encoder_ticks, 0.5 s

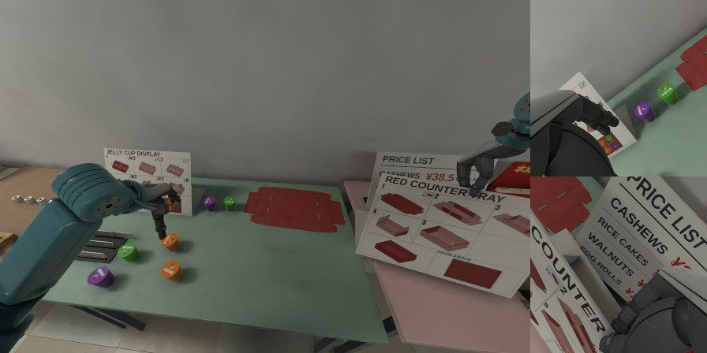R joints 87 68 -68 53 79 -100 -5, 408 -596 1153, -56 12 -82, 81 -16 -57, 0, tips 16 40 124, 17 53 124, 5 51 125. L joints 37 38 -27 130 33 -104 44, 443 221 1103, 1 0 -100, -100 0 -1, 96, tips 15 12 123, 21 -106 124, 4 -106 125. Torso joints 423. Base. Camera 119 -8 1490, 77 -7 -64, -9 -100 0
3042,2823,1275,2648,2943,911,1986,0,16,40,124,17,53,124,5,51,125,2472,2482,1738,3522,2421,861,2547,96,15,12,123,21,-106,124,4,-106,125,423,0,0,2048

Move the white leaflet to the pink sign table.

2918,2928,1293,2802,3001,1085,2036,0,17,68,110,20,39,117,5,42,120,2472,2482,1738,3523,2421,861,2547,96,15,12,123,21,-106,124,4,-106,125,423,0,0,2048
